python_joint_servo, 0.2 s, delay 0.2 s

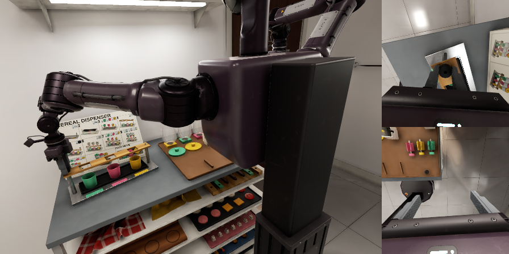R joints 7 144 -8 102 -77 53 97, 361 -468 1210, 0 0 -100, 7 -100 0, 110. L joints 107 56 -133 50 -73 26 -21, 514 579 939, 0 0 -100, 96 -27 0, 27. Torso joints 743. Base. Camera -353 398 1355, 84 -40 -36, -46 -89 -8
right.servo_j([0.127, 2.514, -0.137, 1.786, -1.352, 0.917, 1.695])
right.gripper.move(0.110)
left.servo_j([1.866, 0.976, -2.328, 0.869, -1.268, 0.453, -0.373])
left.gripper.move(0.027)
torso.move(0.743)
base.move(0.000, 0.000, 0.000)

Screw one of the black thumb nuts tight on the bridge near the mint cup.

right.servo_j([0.125, 2.517, -0.136, 1.783, -1.354, 0.920, 1.692])
left.servo_j([1.881, 0.963, -2.365, 0.868, -1.258, 0.475, -1.212])
left.gripper.move(0.000)
